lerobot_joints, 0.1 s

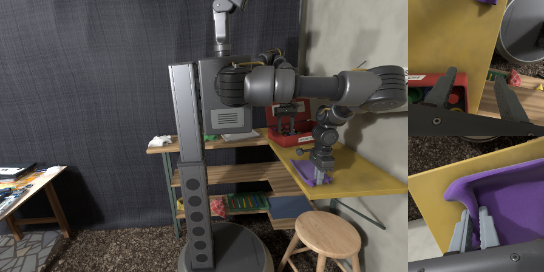R joints 88 14 -123 110 -58 -12 3, 420 -125 14, 0 1 -100, 1 100 1, 11. L joints 100 36 -115 133 -63 -7 94, 385 203 136, 0 -13 -99, -100 -2 1, 54. Torso joints 748. Base. Camera -5 -902 548, -5 93 -36, 100 2 -8
{"right_j1.pos": 88.2, "right_j2.pos": 13.5, "right_j3.pos": -123.5, "right_j4.pos": 109.6, "right_j5.pos": -57.6, "right_j6.pos": -12.3, "right_j7.pos": 3.3, "right_grip.pos": 10, "left_j1.pos": 100.4, "left_j2.pos": 36.3, "left_j3.pos": -114.8, "left_j4.pos": 133.3, "left_j5.pos": -62.9, "left_j6.pos": -6.6, "left_j7.pos": 94.5, "left_grip.pos": 49, "t1.pos": 747.6, "forward.pos": 0.0, "left.pos": 0.0, "turn_left.pos": 0.0}

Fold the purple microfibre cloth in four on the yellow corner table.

{"right_j1.pos": 88.6, "right_j2.pos": 13.4, "right_j3.pos": -123.3, "right_j4.pos": 109.8, "right_j5.pos": -57.9, "right_j6.pos": -12.1, "right_j7.pos": 3.7, "right_grip.pos": 5, "left_j1.pos": 100.4, "left_j2.pos": 36.2, "left_j3.pos": -114.8, "left_j4.pos": 133.2, "left_j5.pos": -62.9, "left_j6.pos": -6.5, "left_j7.pos": 94.4, "left_grip.pos": 50, "t1.pos": 747.5, "forward.pos": 0.2, "left.pos": 0.0, "turn_left.pos": 0.0}
